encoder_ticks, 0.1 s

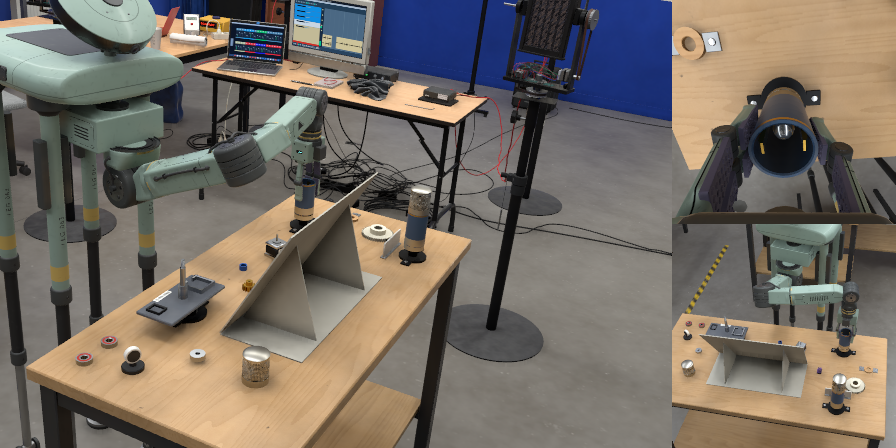R joints 2 112 -76 106 -65 96 -77, 471 373 964, 0 0 -100, 11 -99 0, 50. Torso joints 594. Base. Camera 1653 -1153 1752, -52 74 -41, 79 60 8
2067,3327,1182,3259,1314,3139,1168,50,594,0,0,2048

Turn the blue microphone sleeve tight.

2067,3325,1183,3260,1312,3140,1471,41,594,0,0,2048
